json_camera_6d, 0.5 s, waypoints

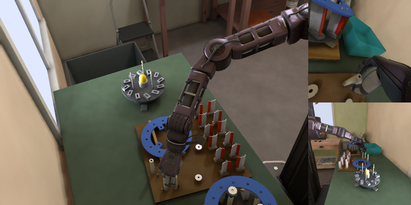R 69 255 998, 9 68 73, -41 69 -59, 33, tips 13 16 104, 20 62 106, 5 63 105, -9 34 55, -18 32 50. Base. Camera 1853, -9 -68 -73
{"arm": {"position": [0.069, 0.255, 0.998], "rotation": [0.906, 0.251, -0.341, -0.414, 0.691, -0.593], "gripper": 0.033, "thumb": [0.013, 0.016, 0.104], "index": [0.020, 0.062, 0.106], "middle": [0.005, 0.063, 0.105], "ring": [-0.009, 0.034, 0.055], "little": [-0.018, 0.032, 0.050]}, "base": [0.000, 0.000, 0.000]}

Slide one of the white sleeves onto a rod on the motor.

{"arm": {"position": [0.069, 0.255, 0.998], "rotation": [0.906, 0.252, -0.340, -0.415, 0.691, -0.593], "gripper": 0.016, "thumb": [0.013, 0.025, 0.105], "index": [0.020, 0.052, 0.106], "middle": [0.005, 0.054, 0.105], "ring": [-0.009, 0.034, 0.055], "little": [-0.018, 0.033, 0.050]}, "base": [0.000, 0.000, 0.000]}
